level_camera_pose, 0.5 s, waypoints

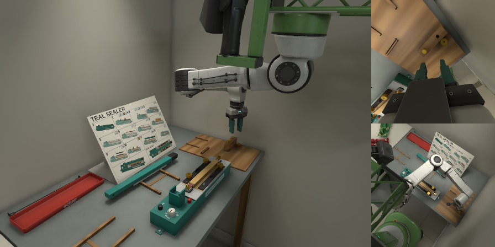R 271 485 1141, 7 100 3, 92 -7 39, 35. Base. Camera 617, 1 37 93, 100 -3 0
R568621535507600503592493539035 B500500500

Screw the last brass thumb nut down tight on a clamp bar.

R577627547505600508556491583035 B501500500
